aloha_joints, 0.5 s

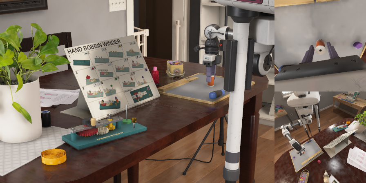R joints 66 93 -86 109 -86 93 4, 707 -96 43, 0 0 -100, 63 -77 0, 44. Torso joints 661. Base. Camera -1139 999 583, 90 -35 -27, -37 -93 -1
[1.152, 1.617, -1.504, 1.895, -1.508, 1.616, 0.061, 0.40, 0.661, 0.000, 0.000, 0.000]

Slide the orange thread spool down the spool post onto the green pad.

[1.152, 1.618, -1.504, 1.895, -1.507, 1.616, 0.062, 0.00, 0.661, 0.000, 0.000, 0.000]
